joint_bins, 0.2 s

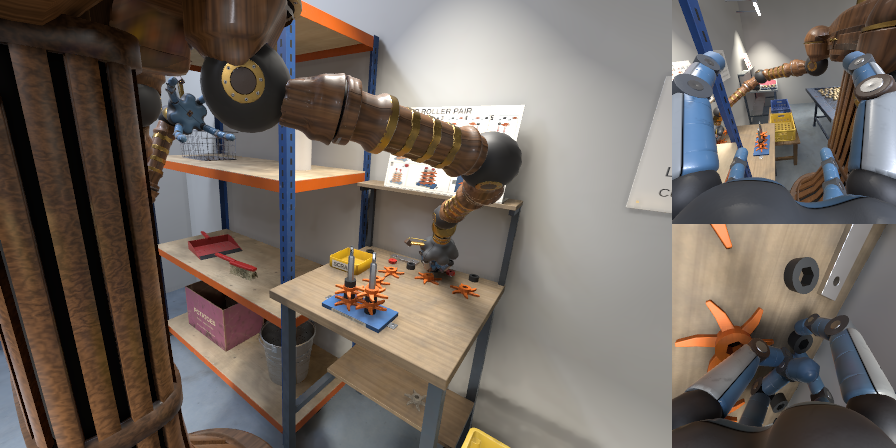R joints 40 80 -117 73 79 -34 61, 878 -259 8, 42 20 -89, 87 -37 33, 0, tips 0 23 146, 34 0 179, 0 35 180, 27 1 109. L joints 89 30 -38 134 151 -97 106, 300 303 550, -6 -100 4, -74 7 67, 195, tips 0 110 179, 110 0 179, 0 -110 179, -110 0 179. Torso joints 401. Base. Camera -200 -653 495, 74 61 -28, 65 -76 4

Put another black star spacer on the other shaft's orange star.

128 128 128 128 128 128 128 0 128 128 128 126 128 127 127 126 127 128 128 128 128 128 128 128 128 128 128 255 128 128 128 128 128 128 128 128 128 128 128 128 128 128 128 128
